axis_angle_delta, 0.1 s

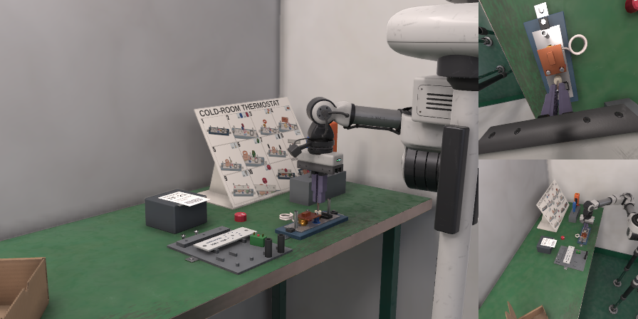R 597 -90 873, 0 1 -100, 100 5 0, 5. Base. Camera -295 1022 1284, 71 -67 -21, -68 -73 -1

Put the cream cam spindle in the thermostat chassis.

position: 0.0 0.0 -0.3; gripper: 0.0
base: 0.0 0.0 0.0
